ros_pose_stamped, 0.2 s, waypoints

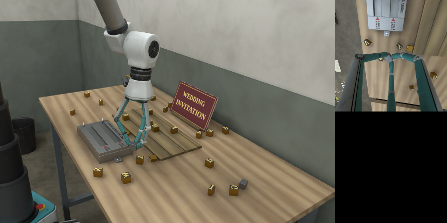R 100 -639 95, -9 4 -99, 63 -77 -9, 16, tips 0 -17 199, 5 3 196, -16 11 200. Base. Camera -489 -1112 529, 78 48 -40, 53 -85 3
pose: {position: {x: 0.1003, y: -0.6390, z: 0.0952}, orientation: {x: -0.941, y: -0.336, z: 0.039, w: 0.033}}
gripper: {position: 0.0157}
thumb: {thumb_x: 0.0000, thumb_y: -0.0173, thumb_z: 0.1993}
index: {index_x: 0.0054, index_y: 0.0034, index_z: 0.1961}
middle: {middle_x: -0.0158, middle_y: 0.0105, middle_z: 0.1999}
base: {forward: 0.0000, left: 0.0000, turn_left: 0.000}

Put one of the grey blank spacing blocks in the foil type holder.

pose: {position: {x: 0.1305, y: -0.5694, z: 0.0937}, orientation: {x: -0.821, y: -0.567, z: 0.034, w: 0.055}}
gripper: {position: 0.0005}
thumb: {thumb_x: 0.0000, thumb_y: -0.0093, thumb_z: 0.1972}
index: {index_x: 0.0050, index_y: 0.0032, index_z: 0.1959}
middle: {middle_x: -0.0078, middle_y: -0.0008, middle_z: 0.1965}
base: {forward: 0.0000, left: -0.0001, turn_left: 0.000}
